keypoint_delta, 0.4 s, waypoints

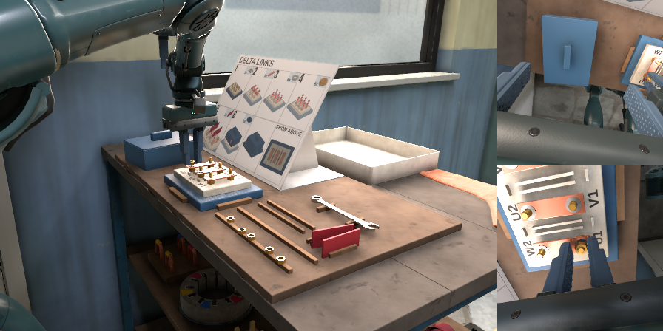R -125 275 900, 1 100 0, -82 1 -57, 18. L -190 90 1097, 0 100 0, 53 0 -85, 110. Base. Camera 355, 0 31 95, 100 0 0

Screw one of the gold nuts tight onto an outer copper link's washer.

R500500500506499506494500493 L500500500 B500500500
